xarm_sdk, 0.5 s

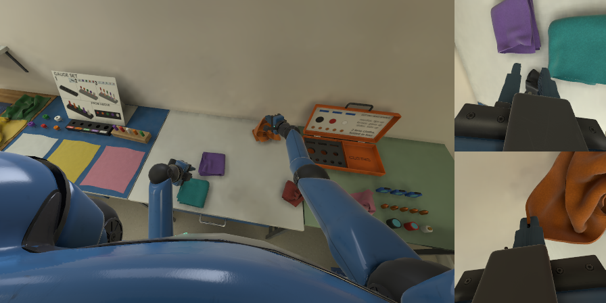R 810 -101 958, 79 45 -42, -37 -21 -91, 3. L 401 239 964, 47 -16 -87, -82 27 -50, 29. Base. Head 10 58. Camera 98 12 1688, 52 9 -85, 17 -98 0
right.set_servo_cartesian([810.1, -101.3, 958.2, -115.1, -0.1, -60.1])
right.set_gripper_position(25)
left.set_servo_cartesian([401.1, 238.8, 964.4, -149.9, -0.2, -108.2])
left.set_gripper_position(261)
base.move(0.0, 0.0, 0.0)
head.move(10.0, 58.0)

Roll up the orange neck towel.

right.set_servo_cartesian([804.0, -100.3, 968.0, -115.7, -4.8, -58.3])
right.set_gripper_position(0)
left.set_servo_cartesian([403.4, 234.2, 967.3, -149.6, -2.7, -107.4])
left.set_gripper_position(288)
base.move(0.0, -0.1, 0.0)
head.move(10.1, 58.0)
